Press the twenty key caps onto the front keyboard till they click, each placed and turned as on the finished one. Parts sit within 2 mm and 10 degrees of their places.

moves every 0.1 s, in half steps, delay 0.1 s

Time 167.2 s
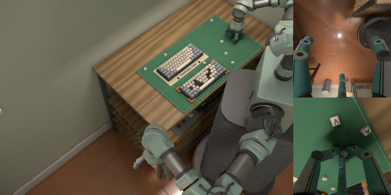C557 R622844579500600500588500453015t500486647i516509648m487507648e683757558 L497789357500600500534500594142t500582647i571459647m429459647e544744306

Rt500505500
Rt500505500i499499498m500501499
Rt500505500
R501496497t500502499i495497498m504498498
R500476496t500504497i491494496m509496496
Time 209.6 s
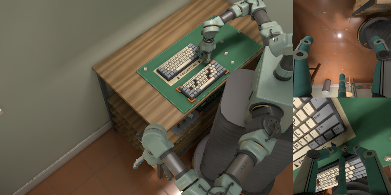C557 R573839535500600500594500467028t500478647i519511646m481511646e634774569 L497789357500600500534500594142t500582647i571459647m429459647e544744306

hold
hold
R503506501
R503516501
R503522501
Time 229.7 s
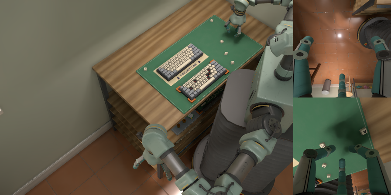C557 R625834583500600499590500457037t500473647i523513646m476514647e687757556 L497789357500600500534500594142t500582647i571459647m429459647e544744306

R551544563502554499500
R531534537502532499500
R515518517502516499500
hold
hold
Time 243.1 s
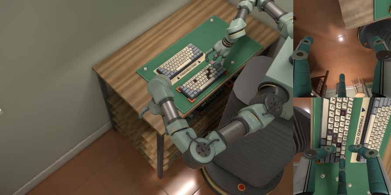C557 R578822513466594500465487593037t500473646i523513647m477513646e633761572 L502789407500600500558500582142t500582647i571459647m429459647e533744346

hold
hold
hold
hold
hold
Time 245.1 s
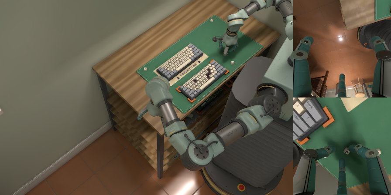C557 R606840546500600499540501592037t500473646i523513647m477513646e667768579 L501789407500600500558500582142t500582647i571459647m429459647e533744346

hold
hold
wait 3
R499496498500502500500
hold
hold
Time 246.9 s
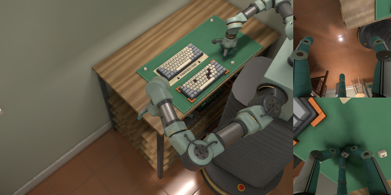C557 R606845547500600500541500591016t500486647i514508647m485508647e667770579 L501789407500600500558500582142t500582647i571459647m429459647e533744346

Rt500505500i499500500m500501500
Rt500505500i500500499
Rt500505500m500501499
Rt500505500
R501494502t500501499i497499499m503499499
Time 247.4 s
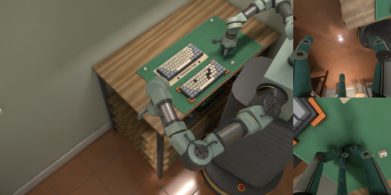C557 R606845547500600500541500591011t500493647i514508647m484509647e667770579 L501789407500600500558500582142t500582647i571459647m429459647e533744346

R500474500t500502498i493496497m507496497
R498450497500504500500t500503497i492496496m508496496
R491432484500518500500
R482432469500538500500t500502499i493498497m507497497
R466450450500562500500
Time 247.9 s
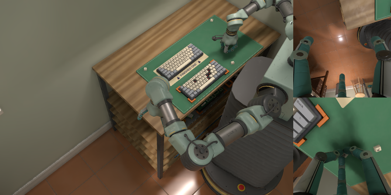C557 R605835545500600500549500587007t500495645i513506646m486507646e665766579 L501789407500600500558500582142t500582647i571459647m429459647e533744346

R456474436500580500500
R448492426500592500500m507498497
R446498423500598500500
R445500421500600500500
R445498421500600500500
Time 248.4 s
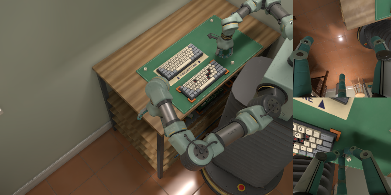C557 R593832529501600500593500538007t500494645i513506646m486507646e646772575 L501789407500600500558500582142t500582647i571459647m429459647e533744346

R445498421501600502500
R445498421501602502500
R445498421500602500500
R446498423500600500500
R450504425500594500500e421536444
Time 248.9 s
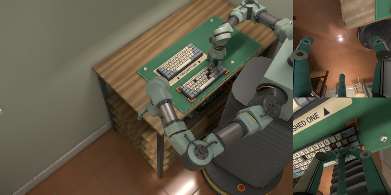C557 R581832512500600500593500464007t500494645i513506646m486507646e626782565 L501789407500600500558500582142t500582647i571459647m429459647e533744346

R455512434501586502500e430522448
R465516448501566502500e450514462
R478516466501546502500e466506473
R490510483500526500500e485510486
Rm507499497e493506492
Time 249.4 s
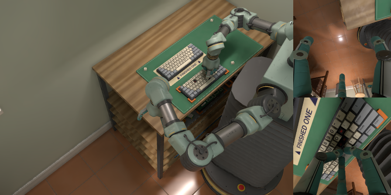C557 R573835502500600501567500426007t500494645i513506646m486507646e615785557 L501789407500600500558500582142t500582647i571459647m429459647e533744346

R502500499
hold
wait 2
Rm507498497
R504498502
hold
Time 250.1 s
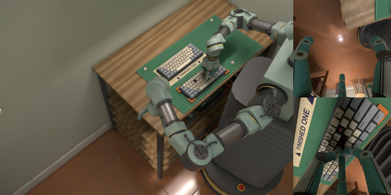C557 R573836501500600500566500425007t500495645i513506646m486507646e615786557 L501789407500600500558500582142t500582647i571459647m429459647e533744346

hold
hold
R504502502500506500500
R505504504500510500500e502496503
R505506504500510500500e503494505
R504504502e500492504
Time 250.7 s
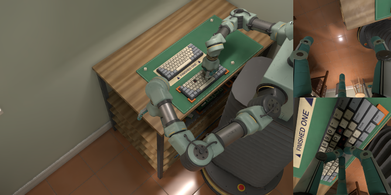C557 R573836502500600500563500422007t500495645i513506646m486507646e616785557 L501789407500600500558500582142t500582647i571459647m429459647e533744346

Re498494501
R502500499i492499497
hold
hold
hold
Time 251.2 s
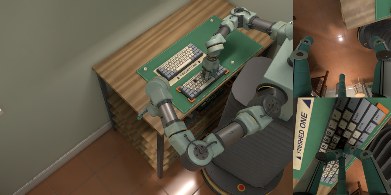C557 R573837502500600500562500421007t500495645i513506646m486507646e615784557 L501789407500600500558500582142t500582647i571459647m429459647e533744346

Rt500501499i494499498m505498498
Rt500500499i498499499m502499499
Rt500499500i501500500m499500500
Rt500498500i502501500m498502500
Rt500497501i503502500m497502500
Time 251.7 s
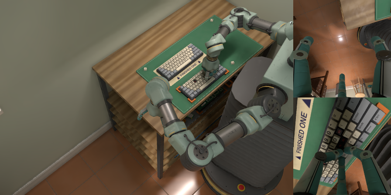C557 R573837502500600500562500421009t500494645i514506646m484507646e615785557 L501789407500600500558500582142t500582647i571459647m429459647e533744346

Rt500495500i504503500m497503500
Rt500488501i505504500m495503500
Rt500489501i502502500m498502500
Rt500492501i501501500m501500500
hold
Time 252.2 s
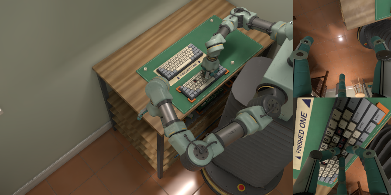C557 R573837502500600500562500421025t500482646i518510646m480511646e615785557 L501789407500600500558500582142t500582647i571459647m429459647e533744346

Rt500498500
Ri500501500
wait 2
R508494493t500504500i496498500m503498500
R514490487
R514488487m503498500
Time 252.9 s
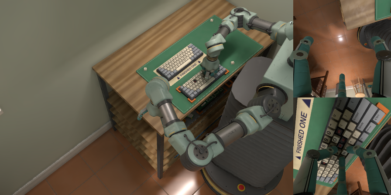C557 R574837501500600500562500421022t500481646i517510646m483509646e615784557 L501789407500600500558500582142t500582647i571459647m429459647e533744346

R508492493t500504500i496498500m504498500
Rt500504500i496498500
Rt500504500i496498500m504498500
R503500501t500504500i496498500m504498500
R503504501t500504500i496498500m504498500
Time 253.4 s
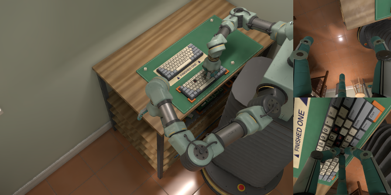C557 R575836500500600500562500421010t500487646i511507646m488507646e615784557 L501789407500600500558500582142t500582647i571459647m429459647e533744346

R503510501t500504500i496497500m504498500
R503518501t500504500i496497500m504498500
R503524501t500504500i496497500m504498500
R504530500t500504500i496498500m503498500
R504532502t500505500m504498501
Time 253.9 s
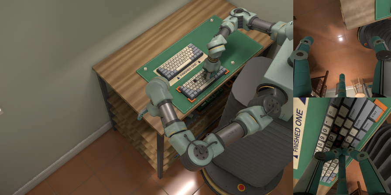C557 R575837500500600500562500421000t500491647i507503646m493503646e615785557 L501789407500600500558500582142t500582647i571459647m429459647e533744346

Rt500507496i492497496m508497496
Rt500519488i478489484m522489484
Rt500529479i467482470m532482470
Rt500530478i466481468m533481468
R507526500t500528480i467482470m532482470
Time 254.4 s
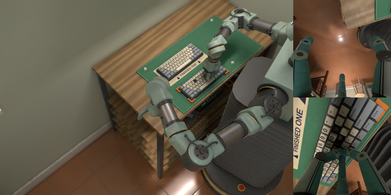C557 R574838500499600500562500421000t500494646i505503644m495503644e615786557 L501789407500600500558500582142t500582647i571459647m429459647e533744347

R507510500t500518487i477487481m522487481
R506492503t500497497i499500496m500500496
R510472513499502498500t500482501i516510502m484510502
R516456528t500481502i518511503m482511503
R528460556
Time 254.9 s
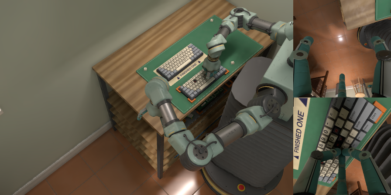C557 R575835502500600500561500421021t500480646i515509645m484509645e616783559 L501789407500600500558500582142t500582647i571459647m429459647e533744346

R538478585501502502500
R548492613500504500500t500498500i503502500
R551496632
R555498639500504500500
R556498641500504500500
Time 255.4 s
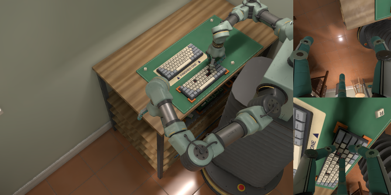C557 R584832526500600500560500420037t500473647i523513646m477513647e637778572 L501789407500600500558500582142t500582647i571459647m429459647e533744346

R558498640500504500500
R556498641500504500500
R556498641500504500500
R555502639501504502500
R553518631501504502500
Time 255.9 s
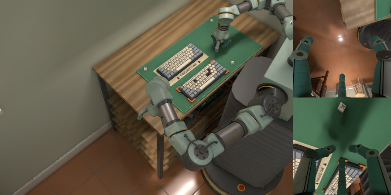C557 R596832557500600499557499418037t500473647i523513646m477513647e663773578 L501789407500600500558500582142t500582647i571459647m429459647e533744346

R549534620
R537544592502504499500
R527542563
R514528531
hold
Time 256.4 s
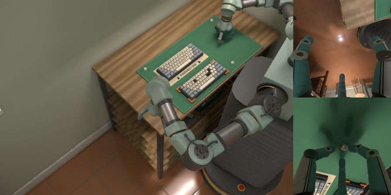C557 R604840576500600500555500417037t500473647i523513646m477513647e674774578 L501789407500600500558500582142t500582647i571459647m429459647e533744346

hold
hold
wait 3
R501498497
hold
R501498497
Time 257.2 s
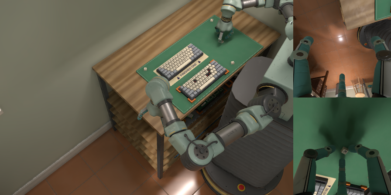C557 R604841576500600500555500417037t500473647i523513646m477513647e674774578 L501789407500600500558500582142t500582647i571459647m429459647e533744346

hold
hold
R502512499t500506500i496498500m505497500
R502524499
R502524499500502500500t500506500i496498500m505497500
Rt500506500i496498500m505497500
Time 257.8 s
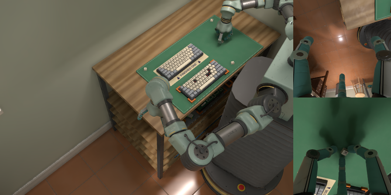C557 R603844575500600500555500417027t500479647i520512646m481511647e673775578 L501789407500600500558500582142t500582647i571459647m429459647e533744346

Rt500506500i496498500m505497500
Rt500506500i496498500m505497500
R503500501t500506499i496497500m506497499
Rt500506499i496497500m506497499
Rt500505500i496497500m505497500
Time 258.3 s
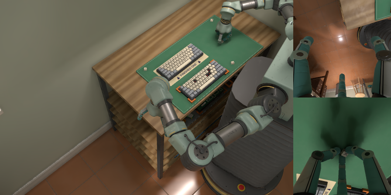C557 R603844575500600500555500416014t500488646i515508647m486508647e673776578 L501789407500600500558500582142t500582647i571459647m429459647e533744346

Rt500504501i500501500m501500500
Rt500504500i500501499
Ri497500499m503498499
Rt500503498i492496497m508496497
R503496501t500504497i490494496m510494495
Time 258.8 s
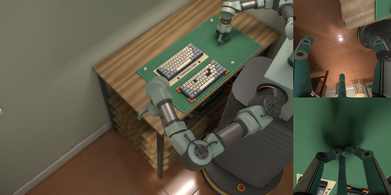C557 R603844575500600500555500416010t500493646i515508647m487508648e673776578 L501789407500600500558500582142t500582647i571459647m429459647e533744346

R502476499500498500500i491495496
R501452497500494500500
R496432486500482500500i492497497m509497496
R491430473500466500500
R483450454500444500500
